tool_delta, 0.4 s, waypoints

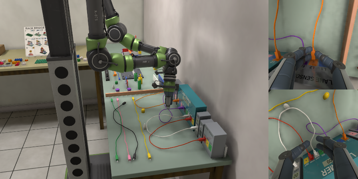R 166 607 1057, 4 97 23, 18 -24 95, 15, tips 0 -17 145, 12 16 147, -12 15 146. L 200 670 1351, -1 98 -21, -3 21 98, 5, tips 0 12 145, 12 -10 147, -12 -10 147. Base. Camera 1508, -1 44 90, 100 2 0

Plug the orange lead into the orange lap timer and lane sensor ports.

R500500500500500500501t500500500i500500500m500500500 L496501499501500500495t500489495i500509496m500509496 B500500500
